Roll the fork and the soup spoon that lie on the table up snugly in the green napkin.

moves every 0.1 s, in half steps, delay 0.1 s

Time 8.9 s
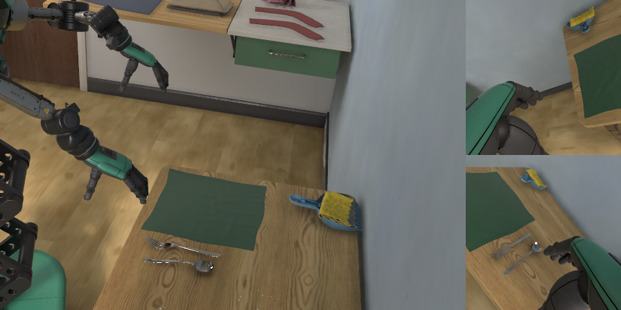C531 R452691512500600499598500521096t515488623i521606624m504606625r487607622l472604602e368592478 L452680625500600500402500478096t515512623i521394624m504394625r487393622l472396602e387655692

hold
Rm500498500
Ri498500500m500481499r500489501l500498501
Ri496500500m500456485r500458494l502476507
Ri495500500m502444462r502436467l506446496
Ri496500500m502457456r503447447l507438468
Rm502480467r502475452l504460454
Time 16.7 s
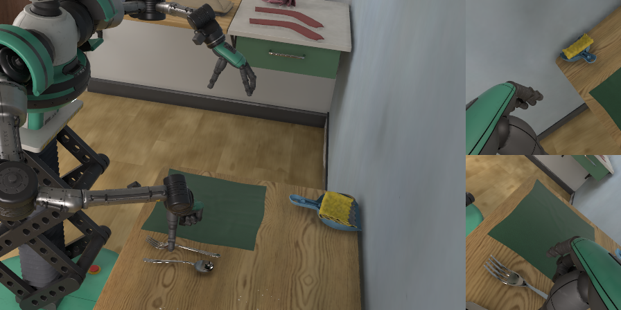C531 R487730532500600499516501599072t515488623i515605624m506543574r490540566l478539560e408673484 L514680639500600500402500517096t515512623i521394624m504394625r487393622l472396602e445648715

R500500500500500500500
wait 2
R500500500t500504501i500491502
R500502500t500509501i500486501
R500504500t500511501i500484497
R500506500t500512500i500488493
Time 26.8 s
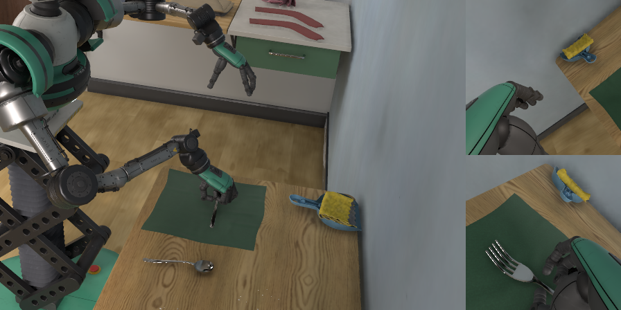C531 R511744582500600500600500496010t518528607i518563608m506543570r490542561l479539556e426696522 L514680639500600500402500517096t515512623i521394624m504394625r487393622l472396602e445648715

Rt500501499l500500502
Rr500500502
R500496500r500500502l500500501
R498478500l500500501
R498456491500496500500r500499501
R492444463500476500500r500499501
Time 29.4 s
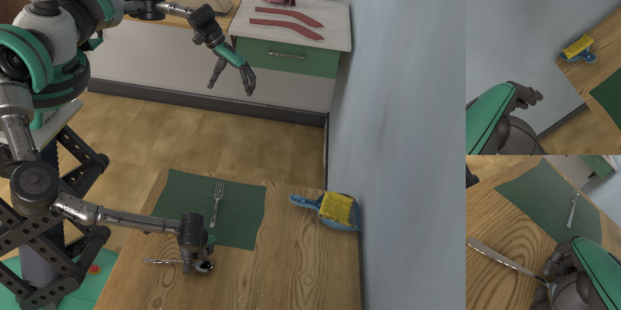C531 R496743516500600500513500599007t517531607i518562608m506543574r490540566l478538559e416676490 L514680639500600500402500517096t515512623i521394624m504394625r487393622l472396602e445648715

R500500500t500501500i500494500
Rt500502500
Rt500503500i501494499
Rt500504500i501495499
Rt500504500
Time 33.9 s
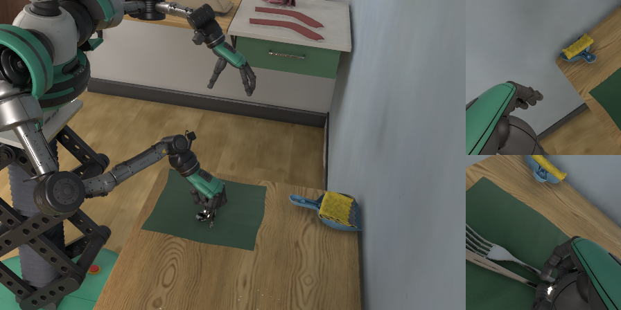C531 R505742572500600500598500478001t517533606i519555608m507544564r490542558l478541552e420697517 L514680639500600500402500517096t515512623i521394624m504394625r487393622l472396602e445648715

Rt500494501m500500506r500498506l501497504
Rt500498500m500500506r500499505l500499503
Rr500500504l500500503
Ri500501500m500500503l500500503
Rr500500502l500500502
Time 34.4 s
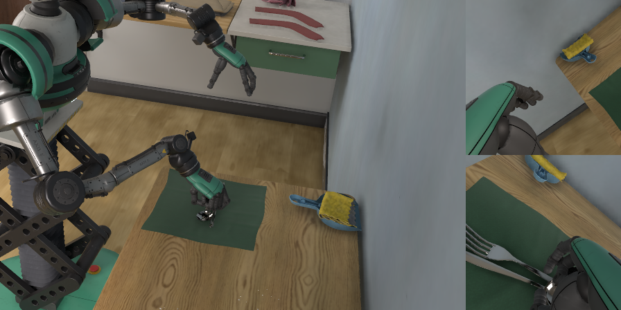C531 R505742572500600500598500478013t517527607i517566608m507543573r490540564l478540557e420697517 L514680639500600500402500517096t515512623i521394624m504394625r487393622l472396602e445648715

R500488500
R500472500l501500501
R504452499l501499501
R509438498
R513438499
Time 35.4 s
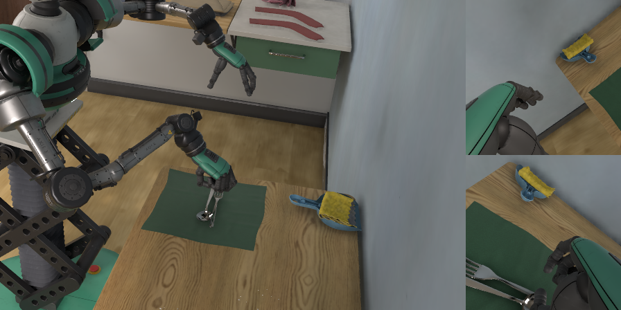C531 R508726572500600500598500478013t517527606i517567608m507544574r490540566l479539559e425693517 L514680639500600500402500517096t515512623i521394624m504394625r487393622l472396602e445648715

Ri500501501
Rt501496507i499507509m499500509r500499503
Rt501483516i500520517m498510531r499498518l501496509
Rt500470517i501532515m497538547r497519546l500505534
Rt499467510i503528508m498560541r496548553l495534548
Rt498476502i504516501m499546522r498562537l492565534
Rt497488498i503508498m500528503r500551512l494555513
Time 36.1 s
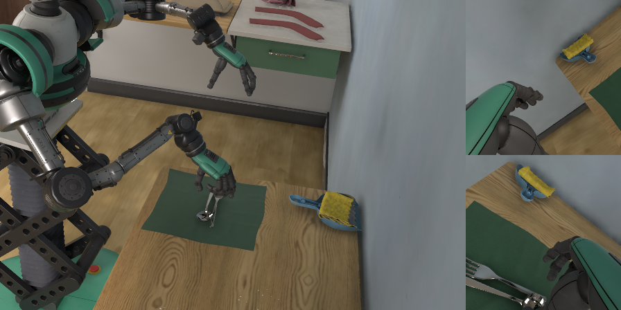C531 R508726572500600500598500478057t518506624i517593626m504563614r489544599l480536581e425693517 L514680639500600500402500517096t515512623i521394624m504394625r487393622l472396602e445648715

Ri502504499m500512499r501523499l498532496
Rr500511498l499512494
Rl499508496
Rl499506497
hold
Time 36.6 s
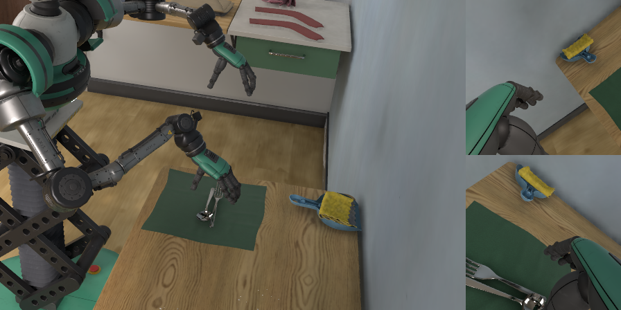C531 R508726571500600500598500478096t515488623i521606624m503606625r487606622l473600604e425693517 L514680639500600500402500517096t515512623i521394624m504394625r487393622l472396602e445648715

hold
hold
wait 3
R505500495500492500500t500508502i500497501m501497500r500498500l500498501 L506508493500506500500t500498501i500502501m500503500r500503500l500502501
R510500490500484500500t500514501i500492501m501491500r500492500l500494503 L512520484500516500500t500492501i500508501m500508500r500508500l500506503
R517500481500474500500t500517501i500489501m500487500r500489500l500492504 L521536472500526500500t500489501i500511501m500512500r500512500l500508504
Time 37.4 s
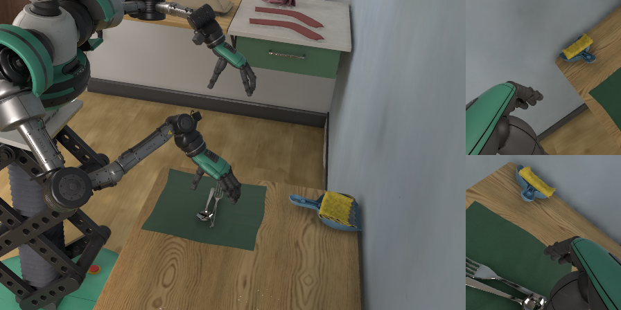C531 R508726572500600500598500479096t515488623i521606624m503606625r487606622l472604602e425693516 L514680639500600500402500518096t515512623i521394624m504394625r487393622l472396602e445648714

R522502474500464500500t500513500i500487500m500487500r500489500e500478463 L527548463500536500500t500488500i500513500m500512500r500512500
R527504469500456500500t500512500i500488500m500488500r500489500l500495502 L533558456500542500500t500488500i500511500m500512500r500512500l500504502
R532504468500450500500t500513500i500488500m500488500r500489500l500493503 L536562451500548500500t500487500i500512500m500512500r500512500l501507503
R532504466500448500500t500513500i500487500m500488500r500489500l500489503 L538566449498550500500t500486500i500512500m500512500r500512500l501511503
R533502464500450500500t500511500i500488500m500488500r500488500l501485502 L540566450498550498500t500487500i500512500m500512500r500512500l500516502
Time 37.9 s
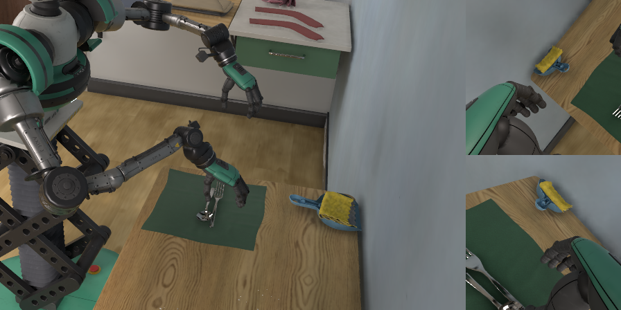C531 R515727565499600500599501515061t515511624i521587625m504587625r487589622l472594607e425688508 L521693629499600501414499550066t515494624i521413625m504412625r488412622l472405607e451655709

R530502466500450498500t500502500i500489500m500489500r500488500l501486501 L541568448498550498500t500489500i500511500m500512500r500512500l500513501
R530502466500448498500t500501500i500495500m500495500r500493500l500490500 L539566447498550498500t500496500i500503500m500501500r500506500l500508500
R533504464500448500500t500501500i500496500m500496500r500495500l500497500 L538566449498550498500t502477495i500513498m500506499r500504500l500506500
R533504464500448500500r500497500l500497500 L538566449500550498500t500499500i500502500m500503500r500502500l500503500
R532504468502450500500t500501500m500499500 L538568449500548500500t500492499i500506499m500505499l500502500
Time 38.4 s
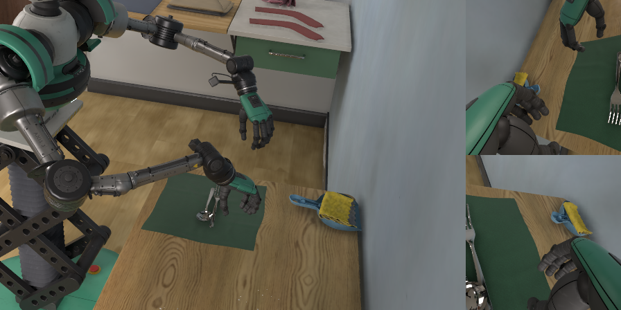C531 R523727555499600499581501558039t515519624i521573625m504574625r487575622l472576610e429681504 L532711615500600500445500584037t516478624i521427625m504424625r488426622l473423610e460664695

R529508470500452500500t501505499i500496499m500498500 L537564453500546500500t499509502i500496501m500501500
R524518477500460498500t500501500i500499500m499500500 L529562462498538498500
R516528483500472498500t500505500i500498500m500499500 L523562472498528498500
R509534490500482500500t500499500i500502500 L514558485500518498500
R504536493498488500500t500499500i500502500 L506550491500510498500
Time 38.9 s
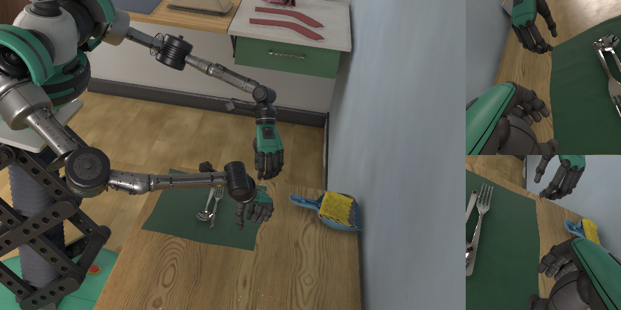C531 R531731548500600500554500584033t515523624i521570625m504572625r487573622l473574610e438677512 L541729604499600500480500598034t515478624i521428626m504428625r488428622l473425610e469670671

R501536496 L503540497
R500530500 L502530500
R500516502 L502516500
R498506500
hold
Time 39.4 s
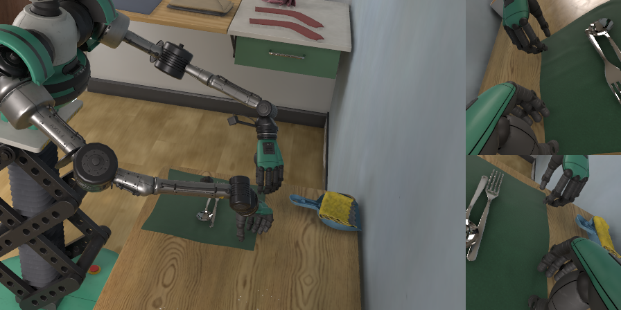C531 R531739547500600500550501587035t515522624i521572625m504571625r487573622l473574610e441677517 L542739603500600500484500599035t515478624i521428626m504428625r488428622l473425610e469673664

hold
R502500498 L498500502
R507502495 L496504501
R512506494502500500500 L495508503500502500500
R511510496 L497510503
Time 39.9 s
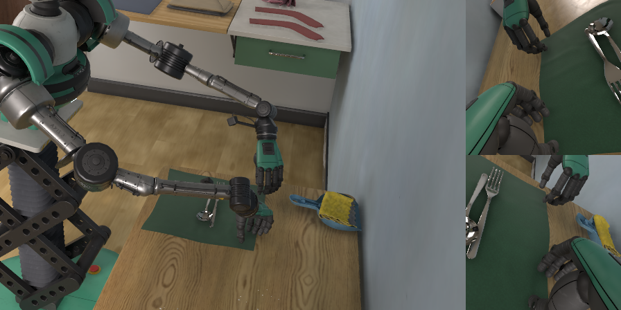C531 R532740547500600499550501587035t515522624i521572625m504571625r487573622l473574610e441677517 L541739603500600500484500599035t515478624i521428626m504428625r488428622l473425610e469673665

R507510497 L498510502
R504508499 L498510500
R500508500 L498508500
R498510500m500501500 L500508498
L500506498
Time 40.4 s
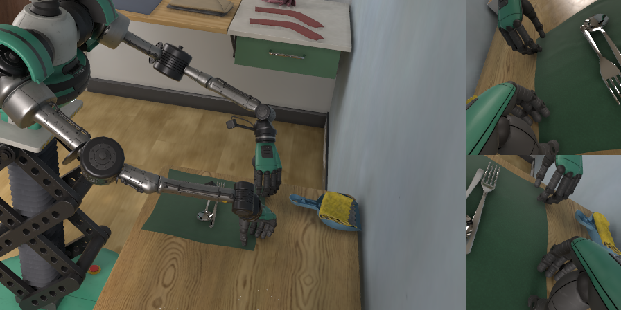C531 R534742546500600500550500587035t515522624i521572625m504571625r487573622l473574610e444675521 L541742603500600500485500599035t515478624i521428626m504428625r488428622l473425610e468674664

hold
R498508500m500501501 L502504500
Rt500499501
hold
Rt500501500i500498500m500498500r500497500l500499500 L500504500t500497500i500503500m500502500r500503500l500502500
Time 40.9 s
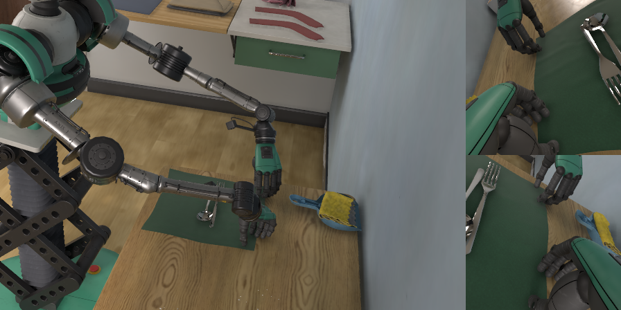C531 R534742546500600500550500587035t515522624i521572625m504571625r487573622l473574610e444675521 L541742603500600500485500599035t515478624i521428625m504428625r488428622l473425610e468674663

R498510502t500505500i500496500m500495500r500494500l500496500 L500504498t500495500i500505500m500504500r500505500l500504500
R499508504 L499506496i500505500r500505500
R499508506i500496500m500495500r500494500l500496500 L499506496t500495500i500506500m500504500r500505500l500504500
Rt500504500i500496500m500495500r500494500l500495500 L499508496t500496500i500506500m500504500r500505500l500505500
R497508505t500504500i500496500m500495500r500494500l500495500 L499508496t500496500i500506500m500504500r500505500l500505500
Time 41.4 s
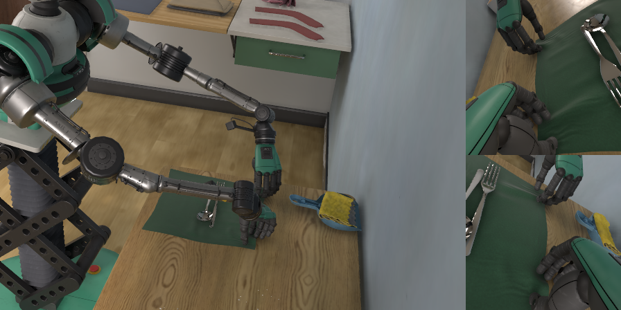C531 R534742547500600500550500587026t515526624i521567625m504566625r487566622l473570610e444675521 L541742602500600500485500599025t515473624i521434626m504433625r488434622l472430610e468674663

R499508506t500505500i500496500m500495500r500494500l500494500 L498508498t500496500i500506500m500504500r500505500l500505500
R499508506t501505500i500496500m500495500r500494500l500494500 L498508498t500496500i500506499m500504500r500505500l500506500
R499508506t501505500i500496500m500495500r500494500l500494500 L499508496t500496500i500506499m500504500r500505500l500506500
R499508506t501504500i500496500m500495500r500494500l500494500 L499508496t500496500i500506500m500504500r500505500l500506500
R499508506t500504500i500496500m500495500r500494500l500494500 L499508496t500496500m500504500r500505500l500506500
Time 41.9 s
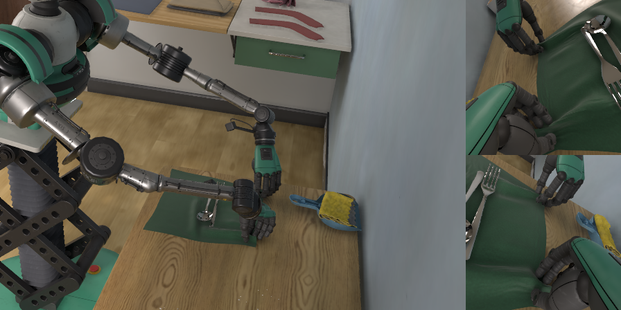C531 R534742548500600500550500587013t515532624i521561625m504559625r487556622l472561610e444676521 L540742601500600500485500599012t515468624i521443625m504439625r488442622l472439610e468674662

R499508506t500504500i500496500m500495500r500494500l500494500 L499506496t500496500i500504500m500504500r500505500l500506500
R499508506t500505500i500495500m500495500r500494499l500494499 L497506495t500496500i500505500m500504500r500505500l500506500
R497508505t501505500i500495500m500495500r500495499l500494499 L497508495t500496500i500505500m500505500r500505500l500506500
R497508505t501505500i500495500m500495500l500494500 L499508496t500496500i500505499m500505500r500506500l501506499
R497508503500500500500t501505500i500495500m500495500 Lt500495500i500504499m500505500
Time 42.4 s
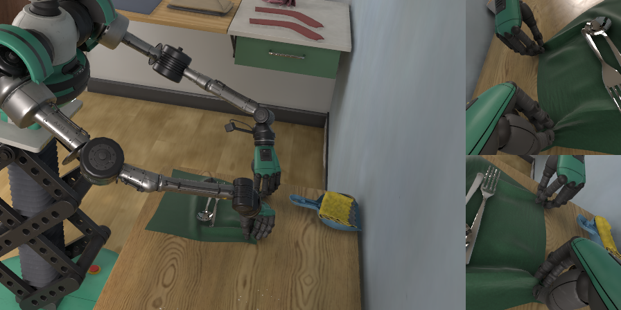C531 R533742550500600500550500587000t514538624i521554625m504552625r487548621l472552609e444676522 L540742600500600500485500599001t515463624i521449626m504445625r488449622l472448610e468674662

Rt500505500i500495500m500495500l501498500 Lt500494500m500505500
R500510500i500494499 L500508500t501498500i500501500m500506500l500501500
Ri500497499m500497499 Lt501499499m500506499
Rt502513496i499494498m500496498 Lt501491498i500504499m500502499
Rt502519494i499491497m500494497 Lt502485496i499507498m500502498
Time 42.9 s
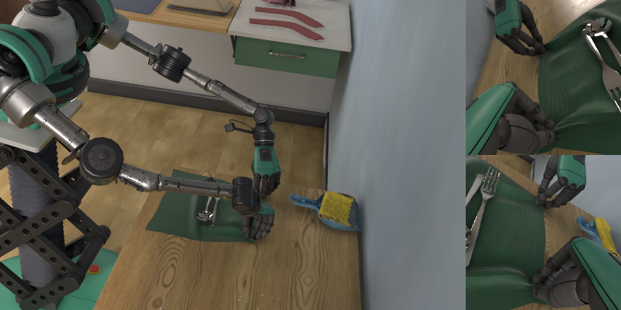C531 R534741550501600500550500587000t514537626i521551626m504549627r487547621l473549609e443676522 L540742599500600500485500599000t514464625i521451625m504450626r488453622l473451609e469674661

Rt502520493 Lt503480493i499509496m500503497
Ri499491496 Lt502481493
Rt502519493i499490496m501493497
hold
hold
